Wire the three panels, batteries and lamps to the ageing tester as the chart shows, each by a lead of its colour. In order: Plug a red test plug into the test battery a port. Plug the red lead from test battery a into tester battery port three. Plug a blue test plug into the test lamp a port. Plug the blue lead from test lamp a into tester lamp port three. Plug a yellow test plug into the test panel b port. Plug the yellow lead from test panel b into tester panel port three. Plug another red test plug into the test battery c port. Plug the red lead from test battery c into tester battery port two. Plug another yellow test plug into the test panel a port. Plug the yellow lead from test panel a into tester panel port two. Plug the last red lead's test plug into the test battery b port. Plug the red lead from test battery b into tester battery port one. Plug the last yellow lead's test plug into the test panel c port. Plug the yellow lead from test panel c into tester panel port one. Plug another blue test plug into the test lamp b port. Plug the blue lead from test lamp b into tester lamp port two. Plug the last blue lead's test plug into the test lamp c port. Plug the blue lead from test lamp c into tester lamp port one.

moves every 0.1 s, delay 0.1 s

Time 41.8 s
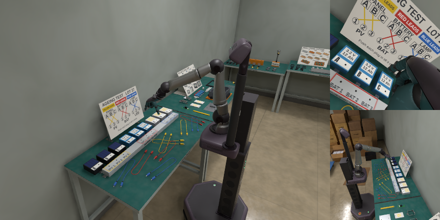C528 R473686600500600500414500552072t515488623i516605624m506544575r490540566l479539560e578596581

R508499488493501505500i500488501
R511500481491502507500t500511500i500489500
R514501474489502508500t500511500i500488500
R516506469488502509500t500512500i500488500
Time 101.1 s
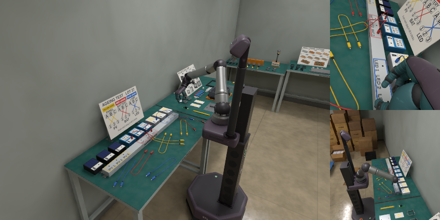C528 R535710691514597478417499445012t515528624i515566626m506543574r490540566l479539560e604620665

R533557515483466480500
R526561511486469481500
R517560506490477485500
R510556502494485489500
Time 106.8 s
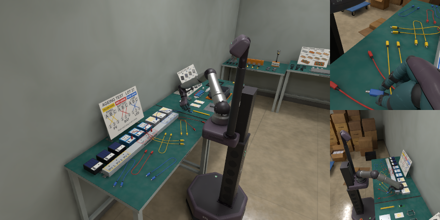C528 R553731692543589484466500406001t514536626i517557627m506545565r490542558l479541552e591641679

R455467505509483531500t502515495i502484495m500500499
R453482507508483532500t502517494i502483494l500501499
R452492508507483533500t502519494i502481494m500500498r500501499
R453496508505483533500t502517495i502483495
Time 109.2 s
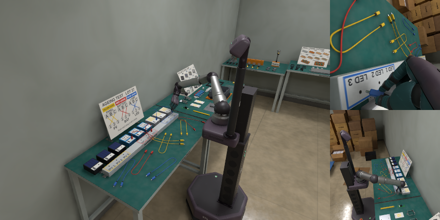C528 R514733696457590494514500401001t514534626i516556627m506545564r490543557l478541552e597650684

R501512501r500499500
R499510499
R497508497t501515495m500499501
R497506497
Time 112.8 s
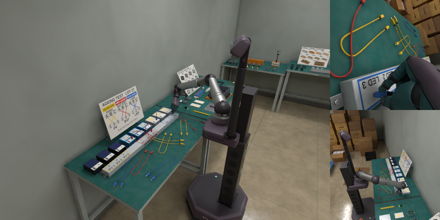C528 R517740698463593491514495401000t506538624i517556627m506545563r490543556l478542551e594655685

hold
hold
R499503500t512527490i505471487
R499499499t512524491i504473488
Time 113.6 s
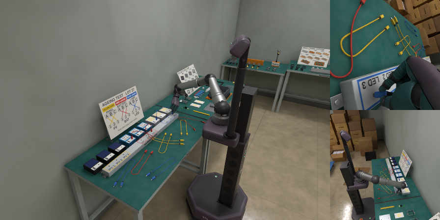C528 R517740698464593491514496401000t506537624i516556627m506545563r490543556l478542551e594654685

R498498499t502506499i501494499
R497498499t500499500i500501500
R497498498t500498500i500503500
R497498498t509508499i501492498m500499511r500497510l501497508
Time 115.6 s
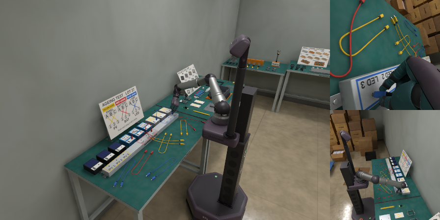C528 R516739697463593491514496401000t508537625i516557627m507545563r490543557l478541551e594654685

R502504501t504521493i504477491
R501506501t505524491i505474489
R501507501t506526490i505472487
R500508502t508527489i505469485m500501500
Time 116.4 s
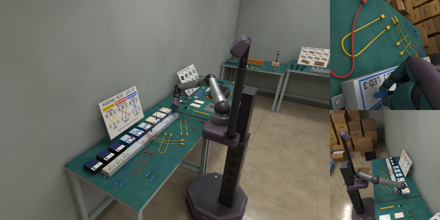C528 R517740698463592491514496401000t504540623i516557627m507545563r490543556l478542551e594655685

hold
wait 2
R499502500t514527490i506469486e502503501
R500499499t513524491i505472488
R499497499t513522492i505474489
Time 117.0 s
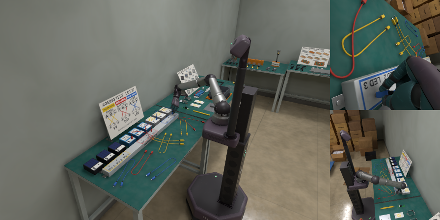C528 R517741698463592491514496401000t504540623i516557627m507545563r490543556l478542551e594655685

Rt512521493i504475490
Rt512520494i504476491
R499498499i504477491
R498498499t510514496i502484494m500499502r500499502l500499501
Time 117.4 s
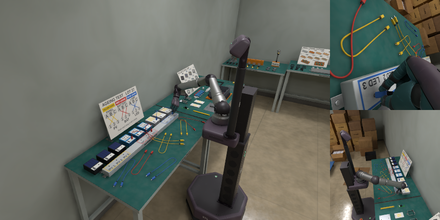C528 R517740697464593491514496401000t506538624i516556627m507545563r490543556l478542551e595655685

R497498499t510504498i501496497m500498507r500496504l501498505
R497498499t509497500i500504499m500500508r500498508
R497497498t508497500i500505499m500499509r500499507
Rt506498499i499505499l500500502
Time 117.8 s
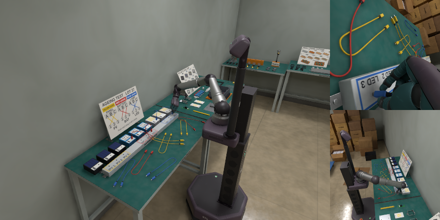C528 R516740697463593491514496401002t512534625i516558626m507544570r490540562l479540555e594655685

Rt502507498i500494498m500499502r500500502l500499503
Rt501512497i502488497m500500497r500500499l500499501
Rt500514497i502487497r500500497l500501498
Rt500509498i501492498m500500497l501501497
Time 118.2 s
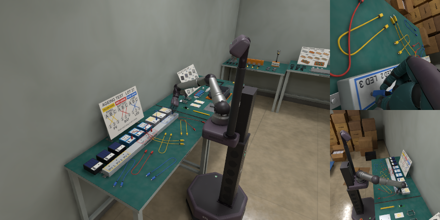C528 R516739697463593491514496401001t516535624i516558625m507543572r490540564l478539558e594655685

Rm500500497r500500497
Rm500500497r500500497l500501498
Rm500500497
hold
Rm500500497r500501498l500500499
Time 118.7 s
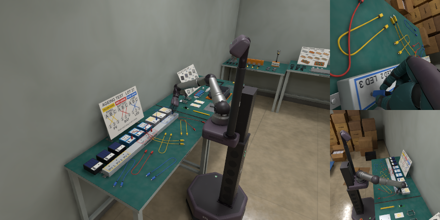C528 R516739697463593491514496401001t515535625i516558626m507544568r490540560l478541554e594655685

hold
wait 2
R501501500t501512496i502488496m500501500r499501500
R502501501t502516495i503484495m500501499r499501499l500500499
Rm500501498
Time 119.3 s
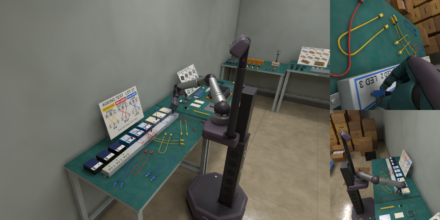C528 R516739697463593491514496401000t515536624i516558625m507544565r490542558l478541553e594655685

Rt502519494i503481493r500501498
R502503500t502521492i503478491l501501499
R502504501t502524490i504475488
R501507501t503526488i504472486
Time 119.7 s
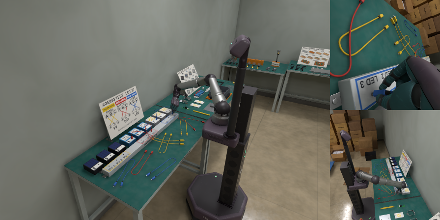C528 R516739697463593491514496401000t515537624i520558626m507545563r490543556l478542552e594655685

R501508501t504529486i501470484
R500509501t506530486i504468484m500500499
R500510501
R499511502
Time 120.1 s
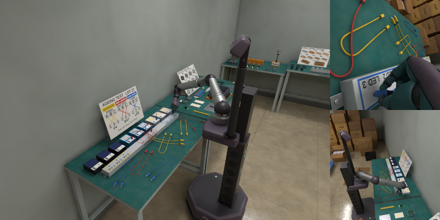C528 R517740698463592491514496401000t511538624i516558626m507545563r490543556l479542551e594656685

R499511501
R499509501
hold
hold
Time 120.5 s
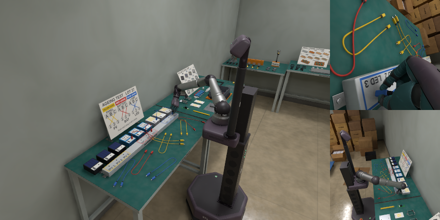C528 R517741698463592491514496401000t511538624i516558626m507545562r490543556l479542551e594657686

R500502499
R501498499
R501497499
R501497499i506469484
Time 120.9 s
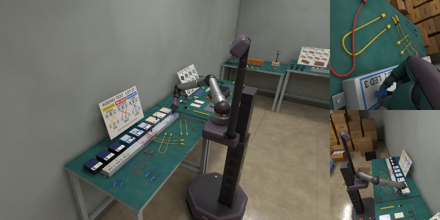C528 R517741698463592491514496401000t512538624i516558626m507545562r490543556l479542551e594656686

Rt505522491i504477490m500500502r500499502l500499501
Rt504504498i501494497m499499507r500497504l500499503
Rt503492500i499506499m499499510r500498508l501498507
R501499499t502490500i497508499m499499509r500499507l501498506
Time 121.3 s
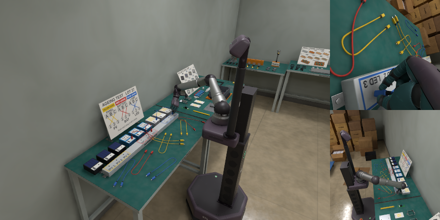C528 R516741698463593491514496401000t513537624i518558626m507544565r490541558l478541552e594656685

Rt502491500i498509500m500500505
R501499499t500495500i499505500m500500502r500500503l500500502
R504496499t500499500i500501500r500500503l500500501
R509492499l500500501
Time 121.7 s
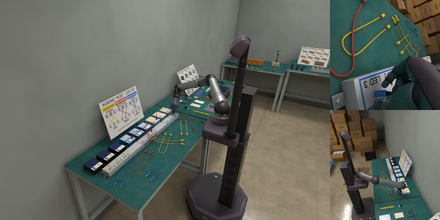C528 R517741698463593491514496401013t515527624i515567625m506544574r490540566l479539559e595655685

R516484500r500500501
R521475501r500500499
R522461501
R519448500
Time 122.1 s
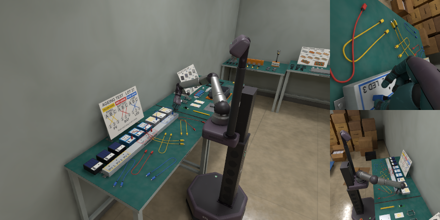C528 R522735699463593492514496401012t515527624i515566625m506544574r490540567l479539559e598652684

R516439500
R514437500
R512447500
R509460499
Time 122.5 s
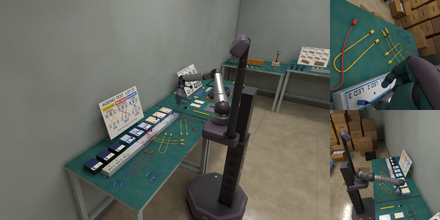C528 R527716699463592492514497401012t515527624i515566625m506544574r490540566l479539559e604642680

R506476499
hold
hold
hold
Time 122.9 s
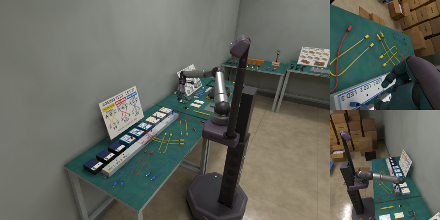C528 R529708699463593491514496401012t515527624i515566625m506544574r490540566l479539559e606637677

hold
B500501500
B500506500
B500516500
B500528500
B500539500
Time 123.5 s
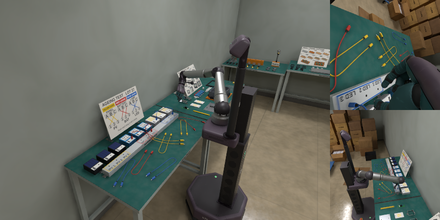C528 R528708698463592491514496401012t515527624i515566625m506544574r490540566l479539559e604637675

B500549500
B500556500
B500562500
B500566500
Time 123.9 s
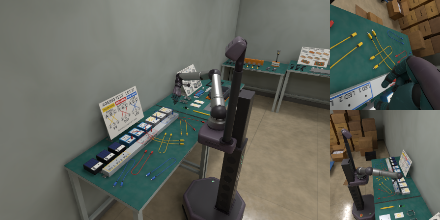C528 R519708683463593491514496401012t515527624i515566625m506544574r490540566l479539559e594637658

B500568499
B500567499
B500565500
B500560500
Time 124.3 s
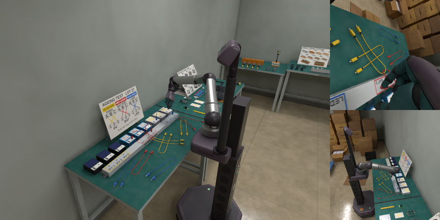C528 R502708656463593491514496401012t515527624i515566625m506544574r490540566l479539559e579637634

B500554500
B500545500
B500536500
B500525500
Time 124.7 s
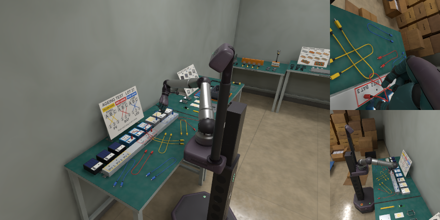C528 R490708636463593492514496401012t515527624i515566625m506544574r490540566l479539559e567637615

B500514500
hold
hold
hold
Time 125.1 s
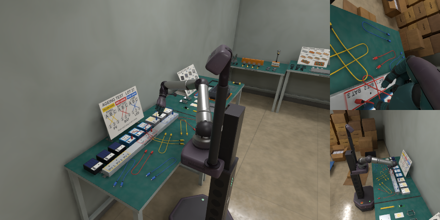C528 R486708630463593492514496401012t515527624i515566625m506544574r490540566l479539559e563637608

hold
hold
R504499493501501495500
R509499487501502488500
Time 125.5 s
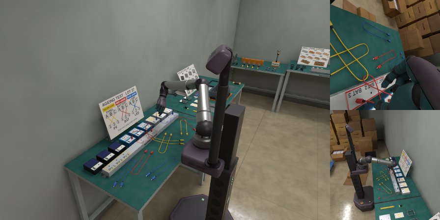C528 R486708631463593491514496401012t515527624i515566625m506544574r490540566l479539559e563637609

R517499474502504477500
R525500461503505468500
R534508449503506462500
R541518442503507459500
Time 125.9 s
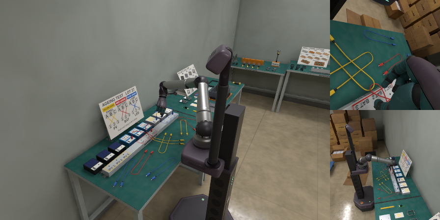C528 R492708625483598495509497401012t515527624i515566625m506544574r490540566l479539559e561630604

R545534439501507458500
R545546440500507458500
R538555448499506460500
R530559459499505465500
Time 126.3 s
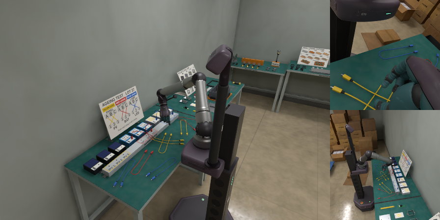C528 R506716609523597499502499400012t515527624i515566625m506544574r490540566l479539559e554623598

R520558473499503475500
R512553485499502485500
R506541492
R502529497
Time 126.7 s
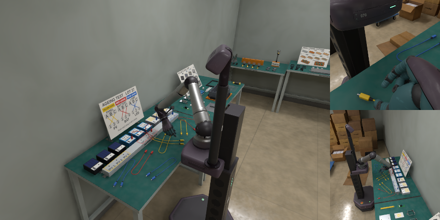C528 R518736596559581497496500400012t515527624i515566625m506544574r490540566l479539559e543633604

R501516499
hold
hold
hold
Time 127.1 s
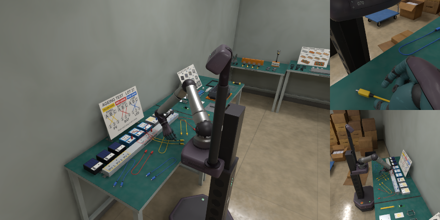C528 R518744596560580497495500400012t515527624i515566625m506544574r490540566l479539559e540638607

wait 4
R501499500
hold
hold
R508506497
R516512494500501499500
R522517492500502499500
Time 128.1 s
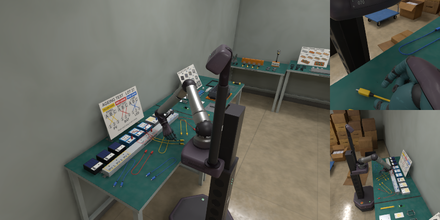C528 R519744596560580497495500400012t515527624i515566625m506544574r490540566l479539559e540638607

R524518492
R520518494
R516517496501501500500
R510514498
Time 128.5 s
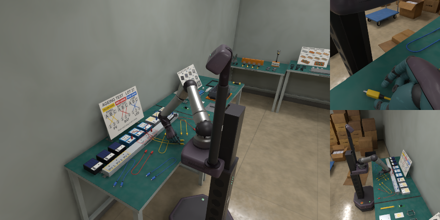C528 R526750594561579496494500400012t515527624i515566625m506544574r490540566l479539559e543640609

R506511498t500504500i500497500
R503508499
R501505499t500504500i500496500
Rt499504500
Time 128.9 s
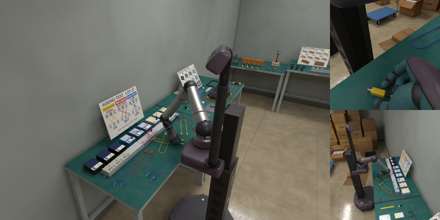C528 R528754594561579496493500400010t516529624i516565625m506543574r490540566l479539559e543642610

Rt498505500i500496500
Rt498505500
Rt498506500i500496500
Rt498507499i500495500
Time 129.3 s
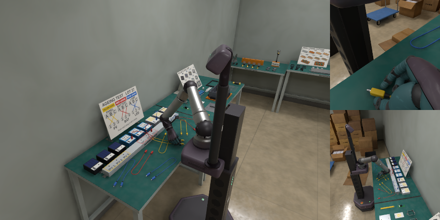C528 R528754593561579496493500400007t517531625i516563626m506544574r490540566l479539559e543642610

Rt498507499i500494500
R502501501t498506499i500493499
R503497501t498501499i499497499
R503491501t499506498i500491497m500500499r500500499l500500499
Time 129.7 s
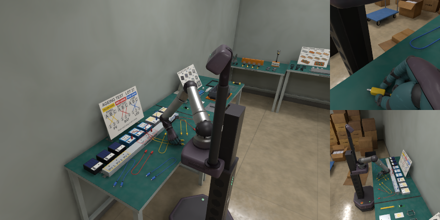C528 R528754593561579495493500400001t517536625i516561626m506544574r490540566l479539559e543642610

R502484500t501511496i502485495m500500497r500500497l500500497
R500477499i502488496l501500497
R500475499t501508498i501493498m500500497r500500497
R500481500i501494498m500500497r500500497l501501498
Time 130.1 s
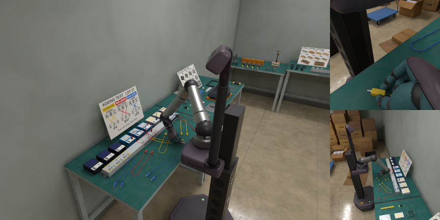C528 R529750594560580496493501400000t516537624i516559626m506544572r490540564l479539557e544639608

Rm500500497l500500498
Rm500500497r500500497l500500498
Rm500500497r500500497l500500498
hold
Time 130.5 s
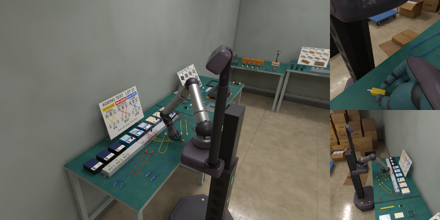C528 R528745594560580496493501400000t516537625i516559626m506544569r490540561l479540555e545635606

Rm500500497r500501498
R499497498500501500500t501511496i502489496l500501499
R497494495499503499500t501514495i502486495m500501498
R492486490499507498500t502514495m500501498r500501499l500501499
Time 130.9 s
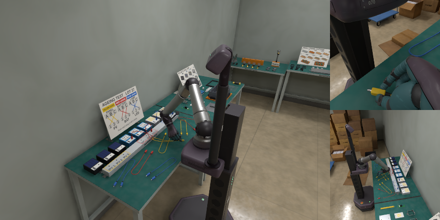C528 R528745593561579496492501400000t516537624i516559625m506544565r490541558l479541553e545635606

R487476484499512496500t502514495i502486495r500501499l500501499e505489493
R481465477499516495500r499501498
R477458471499518495500
R473454467498519494500r500501499l500500499
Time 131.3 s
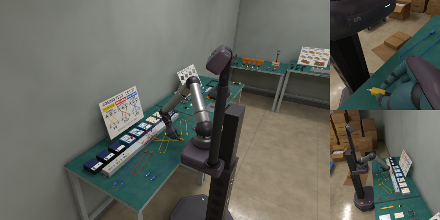C528 R525738589562577489482500402000t516538624i516559625m506545563r490542557l478542552e547632604

R471453464497520494500t502517494i503483494r500502499
R470453463497520494500t502520492i504480492
R470453463497520494500t502523490i504477490
R470454462496520495500t503526488i504474488
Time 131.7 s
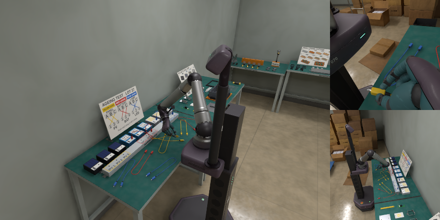C528 R516723577563573473461500408000t516538624i517559626m506545563r490543556l478542551e548623597

R470454462496521495500t503528487i502471486
R470455462495521495500t505529486i502470484
R470455462495521495500i504470485
R470455462495520495500
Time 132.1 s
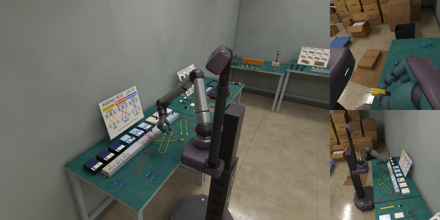C528 R506707563560568457441500419000t515539624i517559626m506545563r490543556l478542551e550614588

R471456461495520496500
R471456461494520496500
R471457460494521497500
R471457460494521497500
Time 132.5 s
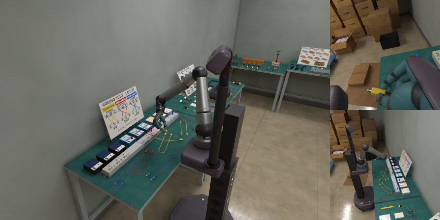C528 R495691548550561439423500437000t516538624i516559625m506545563r490543556l478542551e552606577

R471457460494520497500
R471457460494520497500
R470458459493520498500
R470459459493521498500
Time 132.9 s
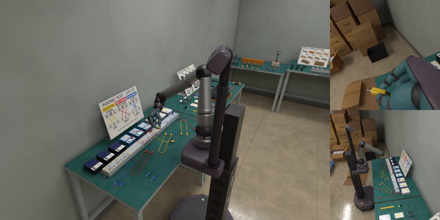C528 R487678535539556427412500453000t516538624i516559625m506545563r490543556l478542551e556599562

R470459458493521499500
R471459457493520499500
R471460457493520499500
R470461456493520499500
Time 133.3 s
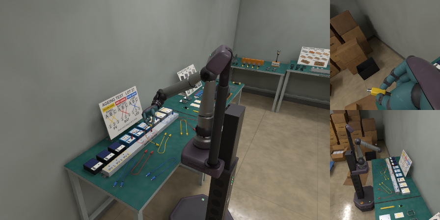C528 R475663519519549415403500478000t516539624i516559625m506545563r490543556l478542551e559595542

R469461457493520500500t506529486
R469462456494518500500e515507442
R469462456495515501500e519506464
R468462455496511501500e519502490
